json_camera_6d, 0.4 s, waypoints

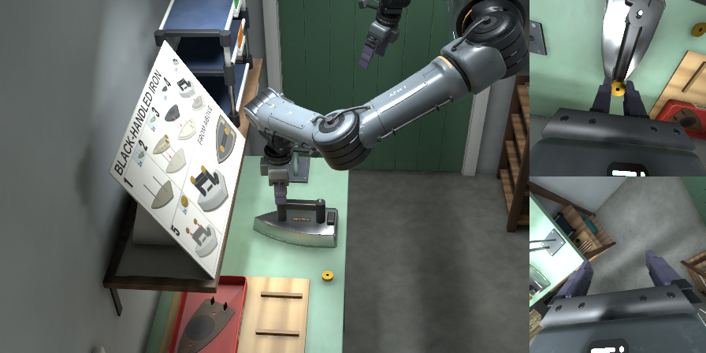R 316 -349 2122, -21 71 67, 55 -47 69, 94. L 41 47 1836, 6 75 66, -6 66 -75, 25. Base. Camera 2178, -6 -75 -66
{"right": {"position": [0.316, -0.349, 2.122], "rotation": [-0.806, -0.515, 0.294, 0.553, -0.474, 0.686], "gripper": 0.094}, "left": {"position": [0.041, 0.047, 1.836], "rotation": [0.997, -0.004, -0.079, -0.057, 0.661, -0.748], "gripper": 0.025}, "base": [0.000, 0.000, 0.000]}

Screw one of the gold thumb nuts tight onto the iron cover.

{"right": {"position": [0.316, -0.349, 2.122], "rotation": [-0.806, -0.515, 0.294, 0.553, -0.474, 0.686], "gripper": 0.094}, "left": {"position": [0.042, 0.047, 1.836], "rotation": [0.820, 0.344, -0.459, -0.570, 0.567, -0.594], "gripper": 0.000}, "base": [0.000, 0.000, 0.000]}
